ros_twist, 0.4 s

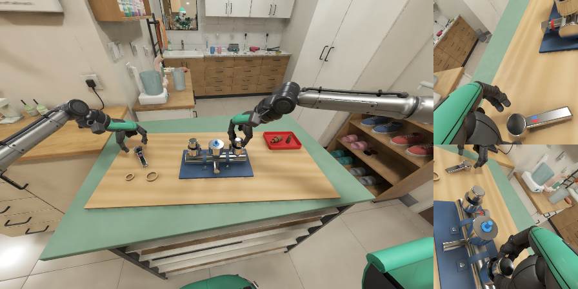R 500 -178 994, 1 0 -100, 83 56 1, 22, tips 15 26 124, 26 62 125, 6 64 124, -10 43 56, -22 42 51. L 625 218 929, 0 0 -100, -62 78 0, 56, tips 15 -11 125, 24 -82 126, 6 -82 126, -10 -40 66, -22 -39 60. Base. Head -11 36. Camera 127 -17 1333, 73 -16 -67, -19 -98 2

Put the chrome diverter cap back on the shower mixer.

right_twist: {linear: {x: 0.001, y: 0.000, z: 0.009}, angular: {x: 0.00, y: 0.00, z: 0.00}}
right_gripper: {position: 0.007}
right_thumb: {thumb_x: 0.000, thumb_y: 0.000, thumb_z: 0.000}
right_index: {index_x: -0.001, index_y: -0.003, index_z: 0.000}
right_middle: {middle_x: 0.000, middle_y: 0.000, middle_z: 0.000}
right_ring: {ring_x: 0.000, ring_y: 0.000, ring_z: 0.000}
right_little: {little_x: 0.000, little_y: 0.000, little_z: 0.000}
left_twist: {linear: {x: 0.000, y: 0.000, z: 0.000}, angular: {x: 0.00, y: 0.00, z: 0.00}}
left_gripper: {position: 0.056}
left_thumb: {thumb_x: 0.000, thumb_y: 0.000, thumb_z: 0.000}
left_index: {index_x: 0.000, index_y: 0.000, index_z: 0.000}
left_middle: {middle_x: 0.000, middle_y: 0.000, middle_z: 0.000}
left_ring: {ring_x: 0.000, ring_y: 0.000, ring_z: 0.000}
left_little: {little_x: 0.000, little_y: 0.000, little_z: 0.000}
cmd_vel: {linear: {x: 0.000, y: 0.000}, angular: {z: 0.000}}
head: {pan: 0.00, tilt: 0.00}
